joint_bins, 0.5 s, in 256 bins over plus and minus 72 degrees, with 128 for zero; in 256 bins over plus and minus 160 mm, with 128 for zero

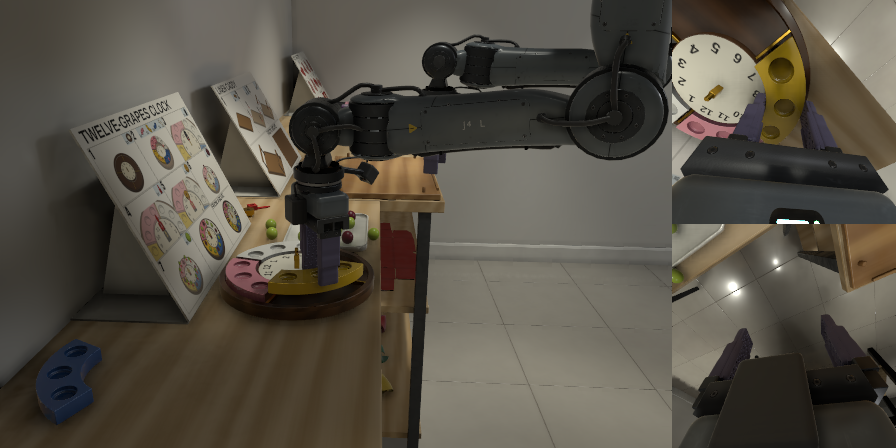R joints -23 -3 4 118 -10 -96 5, 299 -250 123, 0 0 -100, 0 -100 0, 94. L joints -8 0 -7 96 19 -88 33, 382 227 64, 0 0 -100, -71 71 0, 48. Torso joints 669. Base. Camera 107 951 403, 31 -89 -33, -95 -33 0

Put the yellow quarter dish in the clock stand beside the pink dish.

128 128 128 128 128 128 128 255 129 126 129 123 127 132 127 102 128 128 128 128
